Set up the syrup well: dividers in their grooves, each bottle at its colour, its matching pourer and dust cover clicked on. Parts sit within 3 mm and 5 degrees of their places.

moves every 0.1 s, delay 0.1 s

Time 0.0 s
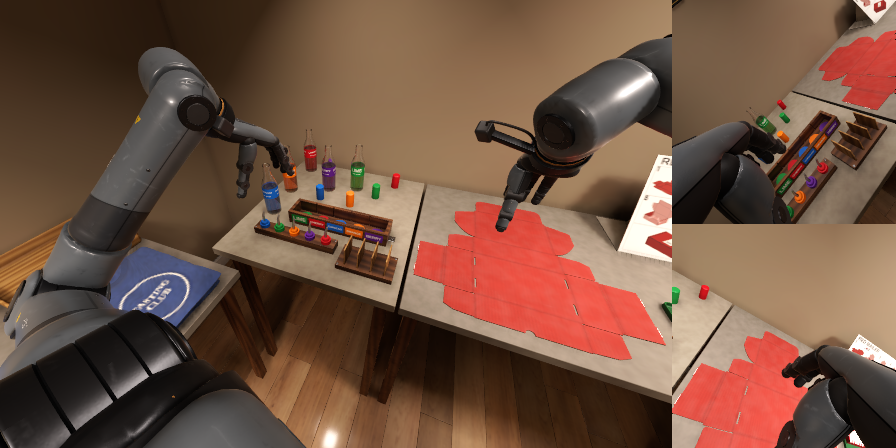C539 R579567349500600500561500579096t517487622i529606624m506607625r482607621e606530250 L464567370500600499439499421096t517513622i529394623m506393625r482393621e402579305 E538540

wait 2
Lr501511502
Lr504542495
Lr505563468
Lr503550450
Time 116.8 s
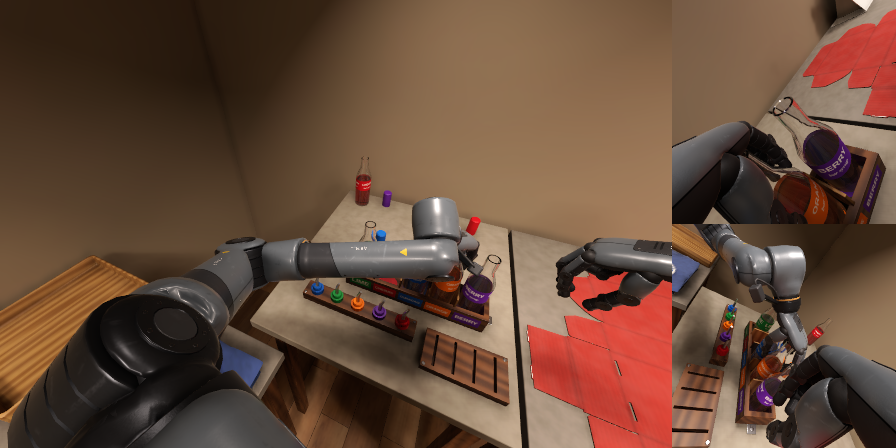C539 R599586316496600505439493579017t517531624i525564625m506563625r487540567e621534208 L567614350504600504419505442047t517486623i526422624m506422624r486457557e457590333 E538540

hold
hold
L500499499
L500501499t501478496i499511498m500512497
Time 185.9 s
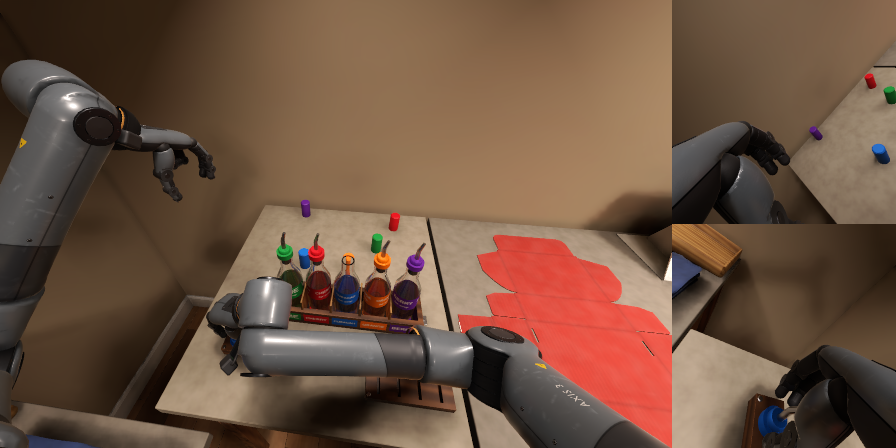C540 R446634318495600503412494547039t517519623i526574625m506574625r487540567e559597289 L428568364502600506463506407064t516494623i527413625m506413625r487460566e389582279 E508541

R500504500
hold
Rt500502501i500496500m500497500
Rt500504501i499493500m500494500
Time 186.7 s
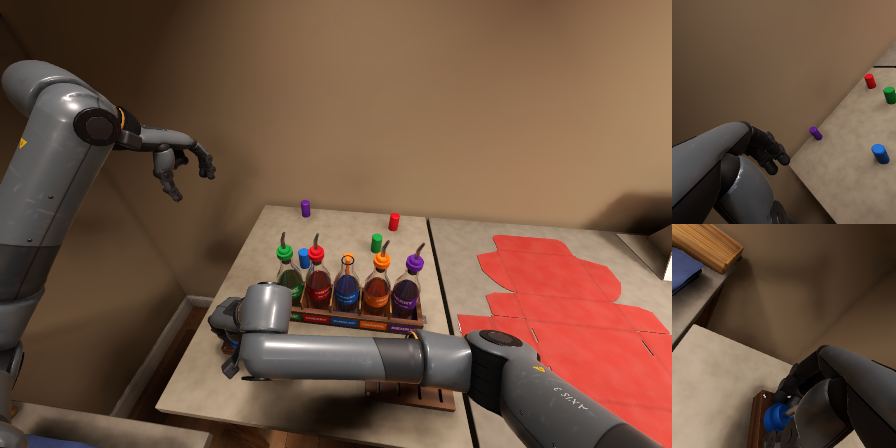C540 R446636318495600503412494547029t516521624i525565626m506567625r487540567e558598289 L428568364502600506463506407064t516494623i527413625m506413625r487460566e389582279 E508541

Rt501504499i500496499m500498499
Rt501510498i500495498m500497498r500500499
Rt502515497i499494498m500494498r500500497
Rt502518496i499492498m500493498
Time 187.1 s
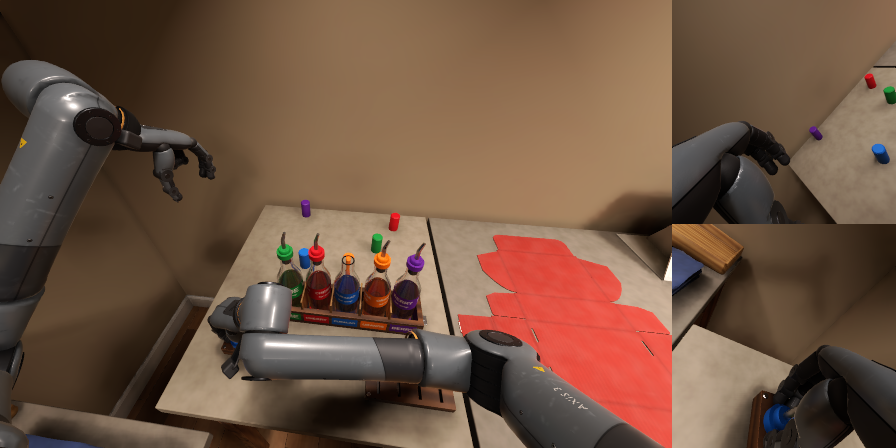C540 R446636318495600503412494547027t516522624i525564625m506566624r487540566e558598289 L428568364502600506463506407064t516494623i527413625m506413625r487460566e389582279 E508541

Rt502516497r500500497
Rr500500497
Rr500500497
hold
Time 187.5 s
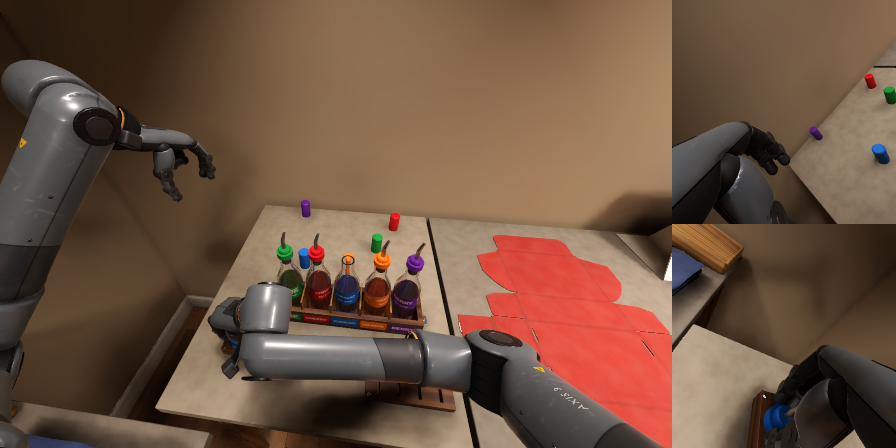C540 R446636318495600503412494547026t516523624i525564625m506566625r487540561e558598289 L428568364502600506463506407064t516494623i527413625m506413625r487460566e389582279 E508541

Rr500500497
R501501500
R501493501
R501483501r500501498
R503475500t501511498i500494498m500495498
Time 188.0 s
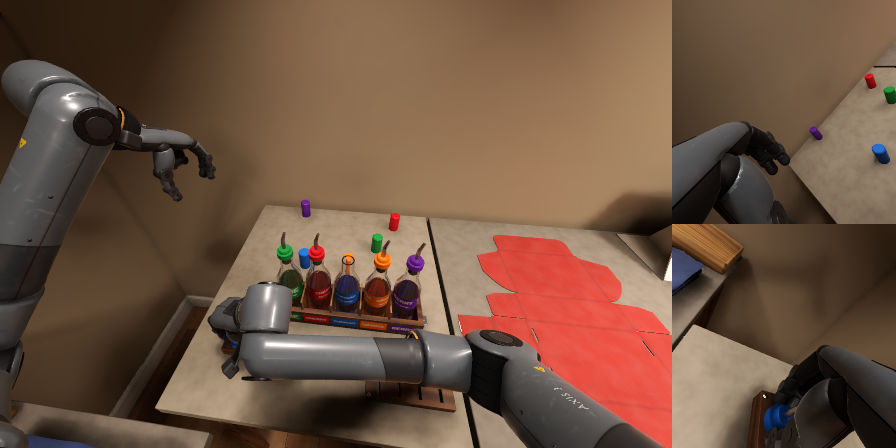C541 R446634318495600503412495547026t516523624i525564625m506566625r487540559e559597290 L428568364502600506463506407064t516494623i527413625m506413625r487460566e389582279 E508541

R508472499r500501499
R519469500r500501499
R529467500r500501499
R537467500
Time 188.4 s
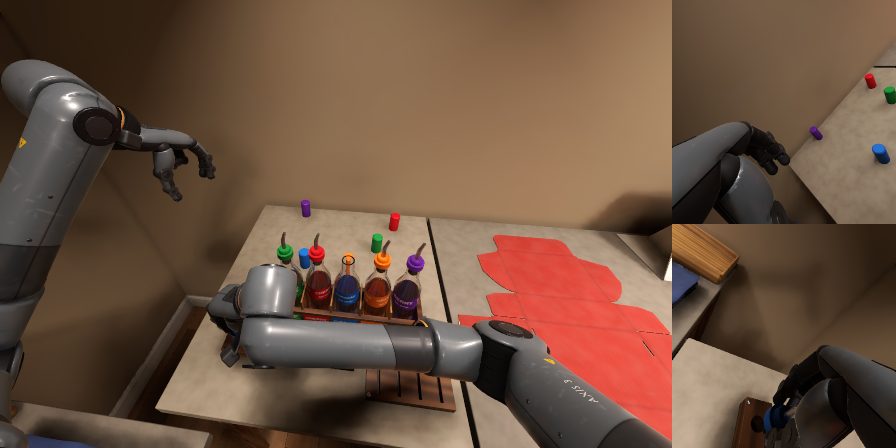C540 R452621318495600503412494547026t516523624i525564625m506566625r487542557e566594292 L428568364502600506463506407064t516494623i527413625m506413625r487460566e389582279 E508541

R541467500t501514497i499493498r500501500
R542468500t501515497i499492498m500494498
R542469500t501516497
R543469501
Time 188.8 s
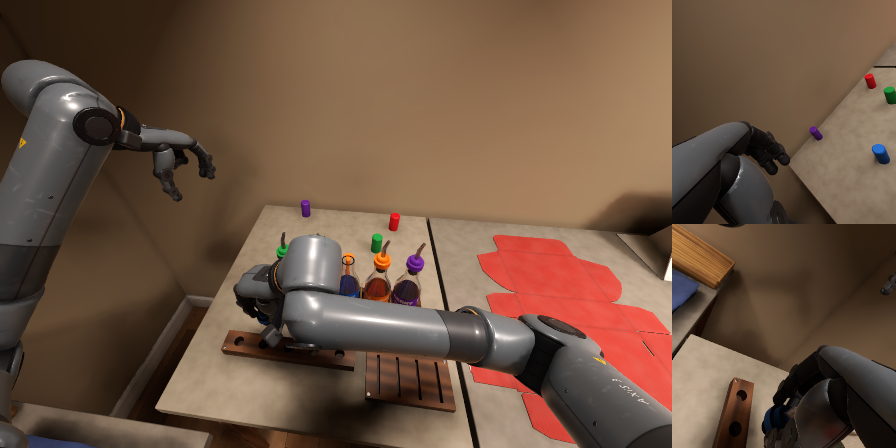C540 R470607318494600503412494547026t516523624i525564625m506566625r486543557e580590290 L428568364502600506463506407064t516494623i527413625m506413625r487460566e389582279 E508541

R543469502m500493498
R542469505500500499500t502515496
R541469508
R539469514
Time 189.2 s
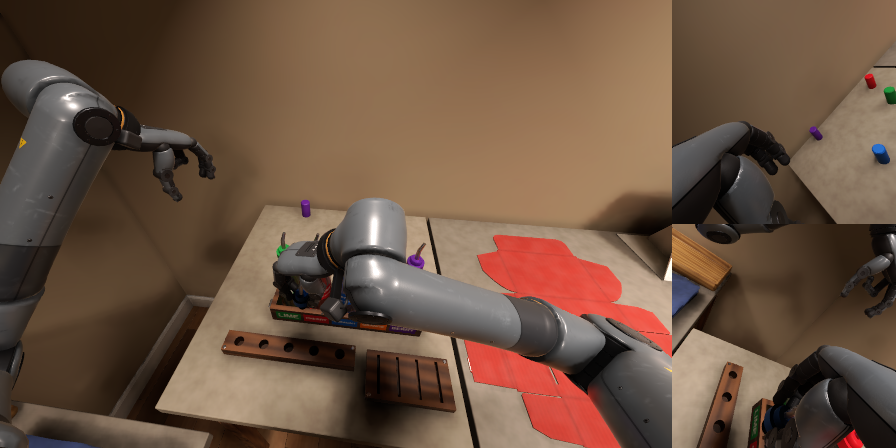C540 R489593320495600504412494548026t516523624i525564625m506566625r486543557e594584287 L428568364502600506463506407064t516494623i527413625m506413625r487460566e389582279 E508541

R536470520
R527475529500499499500
R518481534t502513498i499493498m500494498
R511491532t502514497i499492497m500493497
